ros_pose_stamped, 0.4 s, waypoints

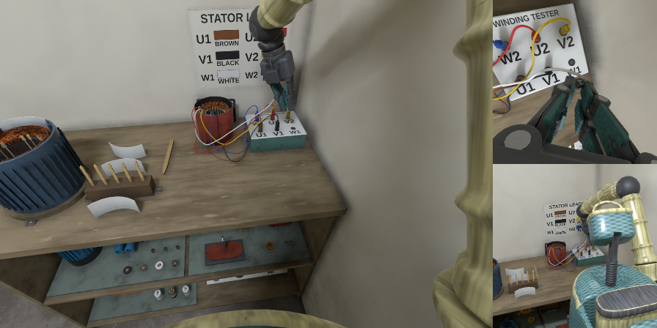R 782 -216 188, -3 -34 -94, -50 -81 30, 12. Camera 132 -11 548, 73 -8 -68, -12 -99 0
pose: {position: {x: 0.7819, y: -0.2157, z: 0.1883}, orientation: {x: 0.950, y: -0.259, z: 0.033, w: 0.169}}
gripper: {position: 0.0121}

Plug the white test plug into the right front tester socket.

pose: {position: {x: 0.7943, y: -0.2427, z: 0.1634}, orientation: {x: 0.927, y: -0.310, z: 0.186, w: 0.094}}
gripper: {position: 0.0000}
